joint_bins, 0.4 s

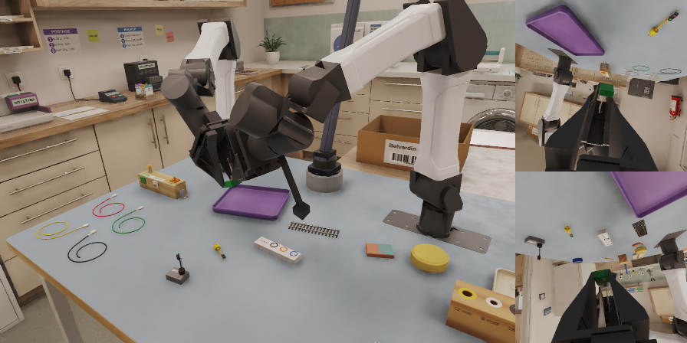R joints 30 -9 124 25 52 -35, 316 -55 126, 14 79 -60, -98 17 0, 24. L joints 30 5 108 33 31 -51, 319 1 153, -18 -89 -43, 98 -20 -1, 36. Camera 755 422 424, -69 -61 -40, -64 76 -6

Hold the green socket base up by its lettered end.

126 128 130 128 128 128 48 137 131 134 102 136 148 122
